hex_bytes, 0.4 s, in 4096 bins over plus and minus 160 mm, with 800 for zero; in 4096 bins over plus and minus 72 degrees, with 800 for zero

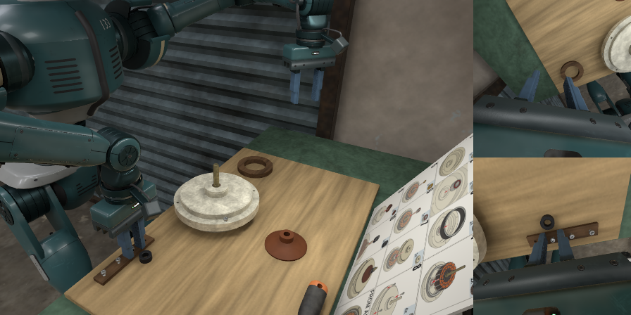R -193 465 480, -1 100 0, -50 0 -87, 20. L 163 273 779, 0 100 0, -94 0 -34, 45. Base. Camera 1318, 0 49 87, 100 0 0

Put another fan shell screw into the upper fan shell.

7FF8007FE7FF806800FFF800800800800800800979800800800
